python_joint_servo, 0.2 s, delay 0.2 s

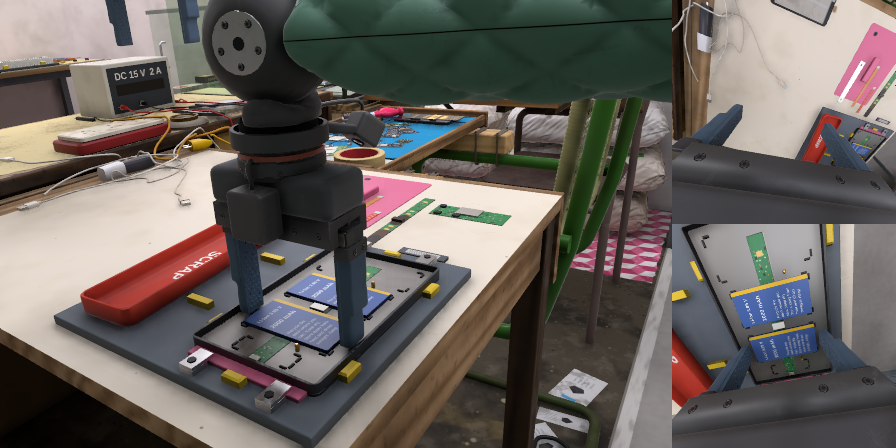R joints 87 26 -91 123 86 -90 104, 550 59 28, -1 -1 -100, -11 -99 1, 93. L joints 107 59 -94 99 100 -99 40, 778 399 235, 0 0 -100, 0 -100 0, 110. Torso joints 461. Camera 239 -161 253, 80 46 -37, 48 -88 -6
right.servo_j([1.520, 0.446, -1.591, 2.152, 1.506, -1.564, 1.817])
right.gripper.move(0.093)
left.servo_j([1.871, 1.028, -1.641, 1.721, 1.747, -1.727, 0.702])
left.gripper.move(0.110)
torso.move(0.461)

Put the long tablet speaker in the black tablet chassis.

right.servo_j([1.533, 0.470, -1.566, 2.071, 1.526, -1.573, 1.712])
